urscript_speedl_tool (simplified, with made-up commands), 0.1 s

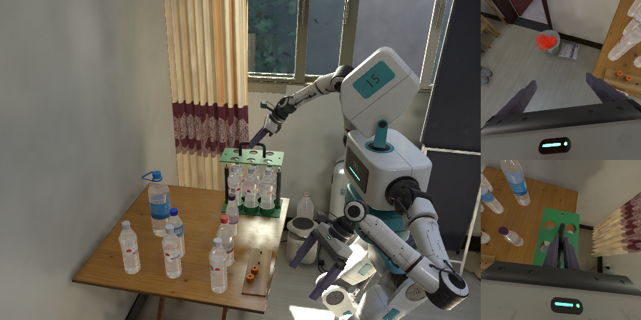R 44 851 1772, -59 79 16, 17 -7 98, 13. L 182 917 982, -55 81 -18, -32 0 95, 128. Base. Camera 1876, 0 46 89, 100 1 0

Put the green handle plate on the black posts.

right: speedl(in_tool([-0.005, 0.016, -0.004, 0.00, 0.00, 0.00]), a=5)
right: rq_move(254)
left: speedl(in_tool([0.007, 0.011, -0.001, -0.01, 0.03, 0.02]), a=5)
left: rq_move(0)
set_base([0.005, 0.000, -0.01])
